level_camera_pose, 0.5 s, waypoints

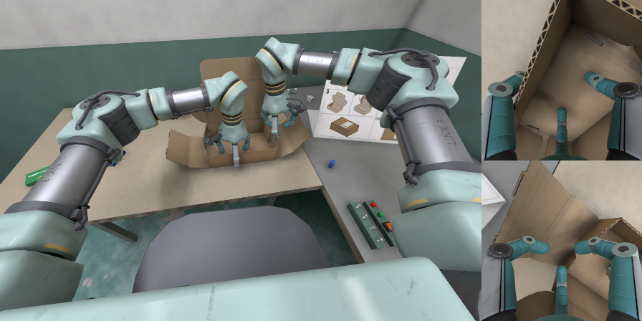R 138 408 464, 23 97 -5, -95 21 -25, 43, tips 0 -30 133, 25 14 133, -26 15 133. L -23 464 395, 2 100 -3, -93 3 36, 81, tips 0 48 147, 43 -24 147, -43 -24 147. Base. Head -6 52. Camera 482, 0 79 62, 100 0 0
R535602366523597495405521475043t500500500i500500500m500500500 L494616349502600497407503536081t500500500i500500500m500500500 B500500500 E500500

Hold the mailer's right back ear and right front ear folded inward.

R534604365522597504404522485043m501501500 L494616349501600493407503536081t500500501i498500499m499500501
